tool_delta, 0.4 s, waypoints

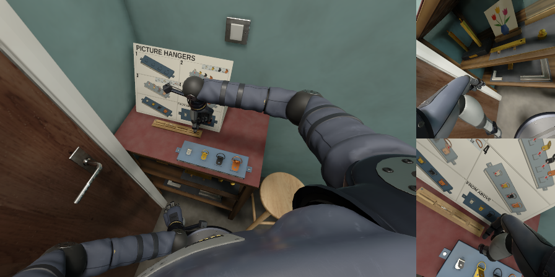R -47 596 432, -13 90 -41, 31 43 85, 4, tips 15 33 124, 16 60 125, 6 43 74, -10 40 66, -22 39 59. L -130 895 138, 0 100 0, 37 0 -93, 96, tips 15 12 123, 21 -106 124, 4 -106 125, -13 -107 122, -28 -104 102. Base. Head -21 57. Camera 1535, 0 84 54, 100 0 0

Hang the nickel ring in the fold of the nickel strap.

R628522501464501496501t500500500i500500500m500500500r500500500l500500499 L500500500 B500500500 E500500
